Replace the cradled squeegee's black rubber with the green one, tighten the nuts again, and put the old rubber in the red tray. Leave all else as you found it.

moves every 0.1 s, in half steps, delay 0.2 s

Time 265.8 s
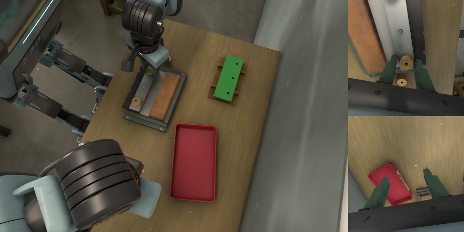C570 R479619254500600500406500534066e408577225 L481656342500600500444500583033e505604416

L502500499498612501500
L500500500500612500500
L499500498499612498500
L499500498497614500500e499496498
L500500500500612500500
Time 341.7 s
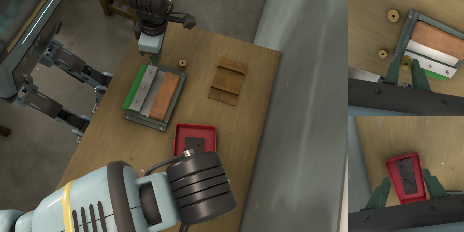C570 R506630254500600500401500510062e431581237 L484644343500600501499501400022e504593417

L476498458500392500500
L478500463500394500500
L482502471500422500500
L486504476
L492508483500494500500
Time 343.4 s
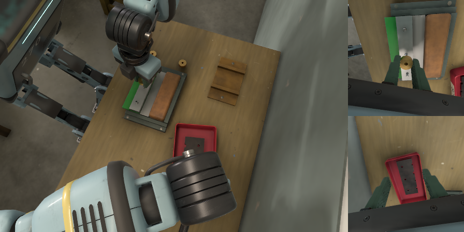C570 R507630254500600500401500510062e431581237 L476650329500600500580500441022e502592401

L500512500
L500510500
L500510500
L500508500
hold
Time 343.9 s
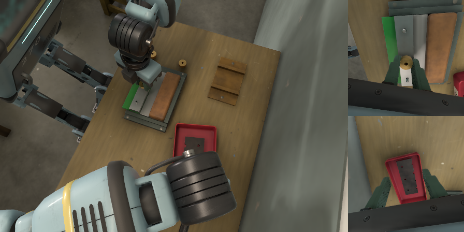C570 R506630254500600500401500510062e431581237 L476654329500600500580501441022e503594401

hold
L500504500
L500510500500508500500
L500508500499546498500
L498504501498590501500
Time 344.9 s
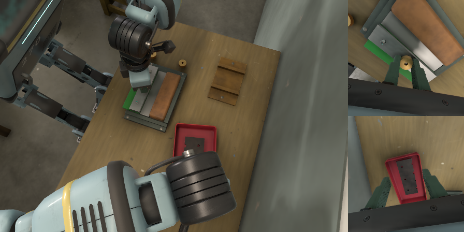C570 R506630254500600500401500510062e431581237 L476655329500600500496500400022e503596401

L500504500498614501500
L500504500498614501500
L500504500498616501500
L500504500498616501500e500506500
R500500500 L499504498498616501500
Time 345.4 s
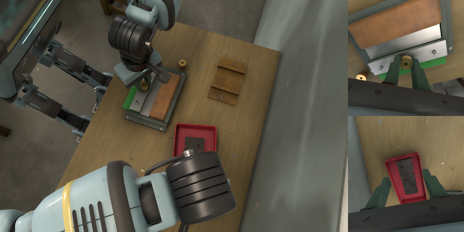C570 R506630254500600500401500510062e431581237 L476655329501600500406501466022e503598401

L499504498498616501500
L499504498498614501500e500506500
L500504500500614503500
L500506500500614503500
L499506498500616503500e500502500
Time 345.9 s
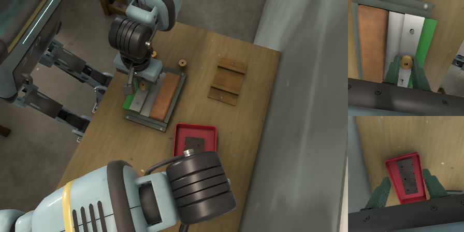C570 R506630254500600500401500510062e431581237 L476655329501600500424501566022e503599401

L499504498500616503500
L499504498500616503500
L497504500500616503500
L497506500500614503500e500506500
L497506500500616503500
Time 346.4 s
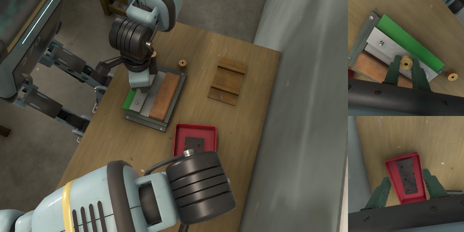C570 R506630254500600500401500510062e431581237 L476656329501600500511500599022e503600401

L498506501500616503500
L498506501500616503500e500504500
L498504501498616501500
L498504501498614501500
L498506501500612500500
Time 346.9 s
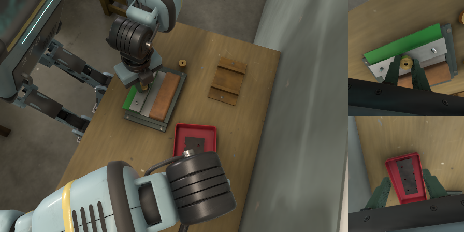C570 R506630254500600500401500510062e431581237 L476656328501600500593500538022e503600401

L500504500500580500500
L500504500501536502500
hold
L500504500500502500500
hold
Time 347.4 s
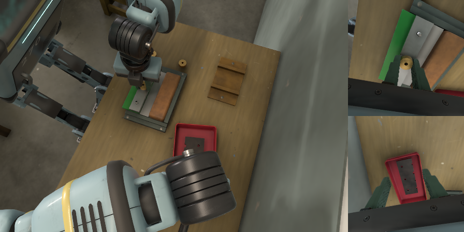C570 R506630254500600500401500510062e431581237 L476656329501600500598499481022e503602401

L500504500501500502511
hold
hold
L500500500500466500500e500492500
L500500500500420500500
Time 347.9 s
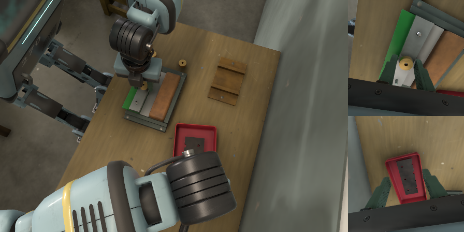C570 R506630254500600500401500510062e431581237 L476656328500600501599500484033e503602401

L501500502500396500500
L501500502500390500500e501496504
L501500502502388499500
L500500500502388499500
L500500500500388500500e500498500
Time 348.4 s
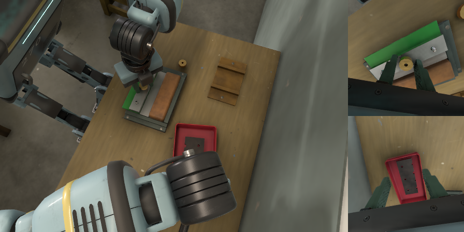C570 R506630254500600500401500510062e431581237 L476656329500600500575500566033e503601401

L500500500500388500500
L501500502501386502500e499492498
L500500500501388502500
L500498500500388500500
L498500501500388500500
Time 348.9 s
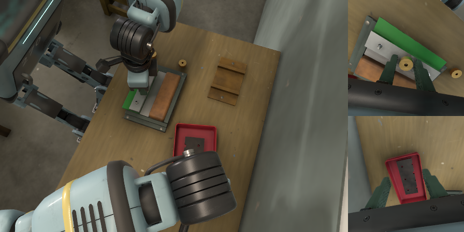C570 R506630254500600500401500510062e431581237 L476656329500600500480500598033e503600402

L498500501502386499500e500494500
L498500501503386500500
L500500500501388502500e500494500
L500500500500388500500
L500500500500388500500
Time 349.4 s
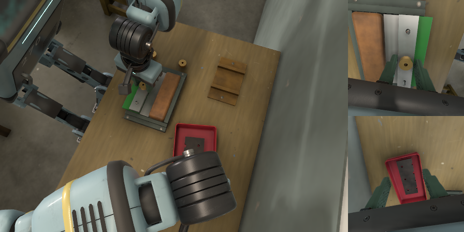C570 R506630254500600500401500510062e431581237 L476656329500600500405500530033e503599402

L497500500500388500500e499492498
L498500501501388502500
L500498500501386502500
L500500500501386502500e500496500
L499500498500388500500
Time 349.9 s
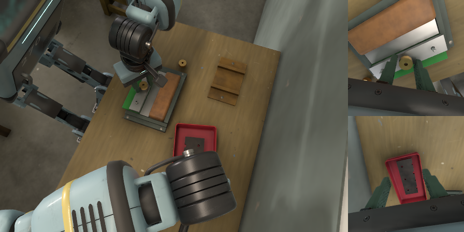C570 R506630254500600500401500510062e431581237 L476656329500600500427500432033e503598402

L499500498502388499500
L502500499502386499500e500494500
L502500499500388500500
L500498500500390500500e499492498
L500500500501422502500
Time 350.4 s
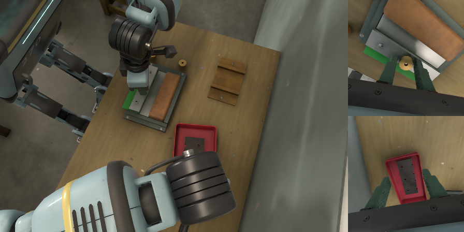C570 R506630254500600500401500510062e431581237 L476656329500600500533500406033e503597401

L500500500500466500500
L500500500500492500500
hold
L500500500500500500467
hold
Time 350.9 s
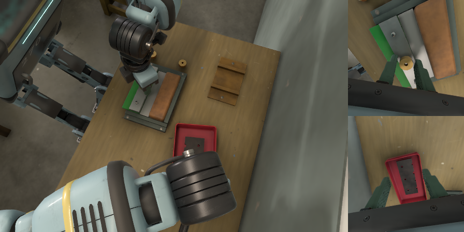C570 R506630254500600500401500510062e431581237 L476656329500600500556500417032e503596401

hold
hold
L500500500500502500500
L500500500500534500500
L500500500500580500500e500500500
L500500500498606501500
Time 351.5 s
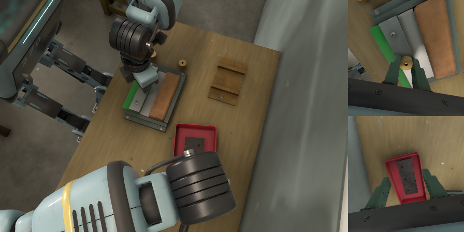C570 R506630254500600500401500510062e431581237 L476656329500600500548500412022e503596401

L500500500498610501500
L500500500498612501500e500502500
L500500500498612501500
L500500500498612501500
L500502500498612501500
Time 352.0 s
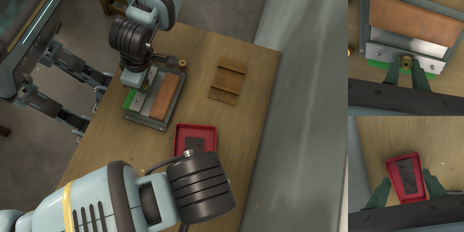C570 R506630254500600500401500510062e431581237 L476656329500600501441501419022e503597401

L500502500498614501500e502506506
L500500500498614501500
L500500500498612501500
L500502500497612502500e501506504
L500502500498612501500
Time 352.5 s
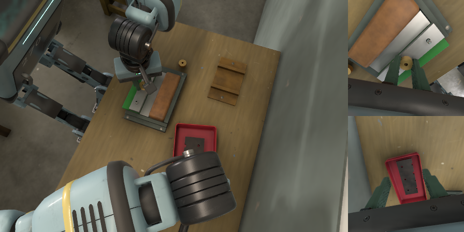C570 R506630254500600500401500510062e431581237 L476656329501600501400501502022e503599401

L500502500500612503500
L500502500500612503500e501500504
L500502500500612503500
L500502500500612503500
L500502500498612501500
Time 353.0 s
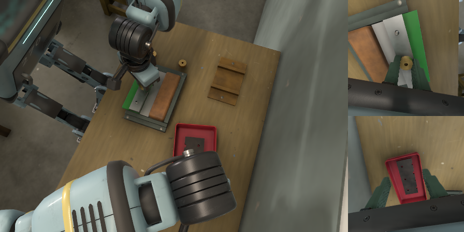C570 R506630254500600500401500510062e431581237 L476656329501600500452500588022e503599401

L500502500500614503500e500504500
L500500500500614503500
L499502498498612501500
L499502498498612501500e500502500
L499502498498614501500
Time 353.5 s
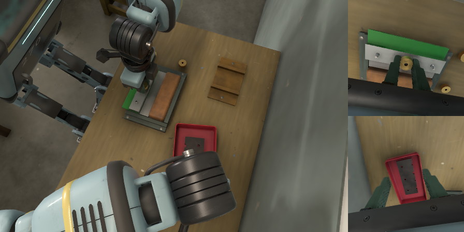C570 R506630254500600500401500510062e431581237 L476656329501600500562500579022e503601401

L499502498498612501500
L499502498498612501500
L499502498498610501500e500500500
L499500498498580501500
L499500498498534501500
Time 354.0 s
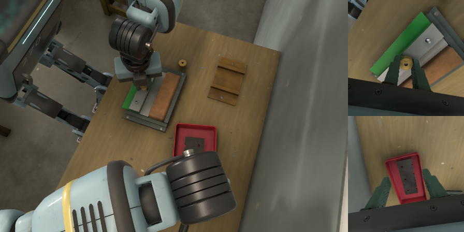C570 R506630254500600500401500510062e431581237 L476656329501600500600499496022e503601401

hold
hold
L500500500500500503511
hold
L500502500500500500500
hold
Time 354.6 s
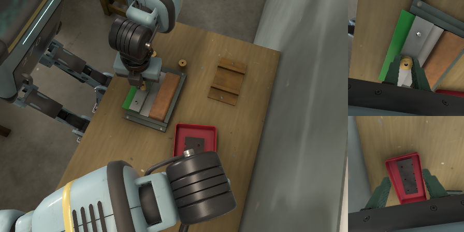C570 R506630254500600500401500510062e431581237 L476656329500600500598500481033e503601401

L500500500500486500500
L502498499500444500500
L503500500500406500500
L501500502500390500500e501496504
L500500500500388500500
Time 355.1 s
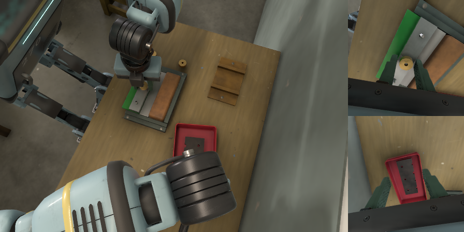C570 R506630254500600500401500510062e431581237 L476656328500600500600500509033e503601401

L500500500500388500500
L500500500501388502500e500498500
L501500502501386502500
L500500500502388499500e500494500
L498500501502388499500
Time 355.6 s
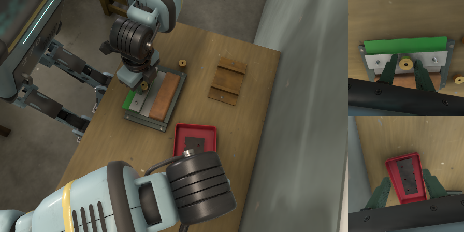C570 R506630254500600500401500510062e431581237 L476656329500600500531500595033e503601402

L498500501500388500500e499492498
L500500500501386502500
L500500500501388502500
L498500501500388500500e500498500
L498500501500388500500
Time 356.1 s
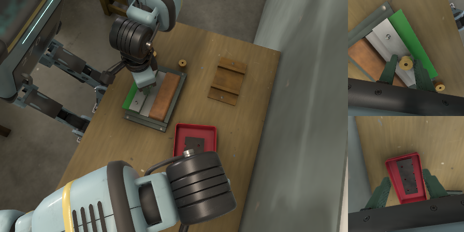C570 R506630254500600500401500510062e431581237 L476656329500600500433500574033e503600401

L500500500501388502500e500496500
L500500500501386502500
L500500500502388499500
L498500501502388499500e499490498
L498500501501388502500
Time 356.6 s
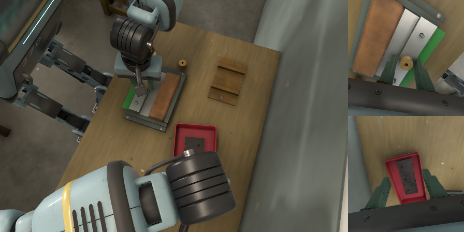C570 R506630254500600500401500510062e431581237 L476656329500600500401500488033e503599402

L500500500501388502500
L499502498500388500500e500494500
L500500497500388500500
L500498500500386500500
L500500500500388500500e500496500
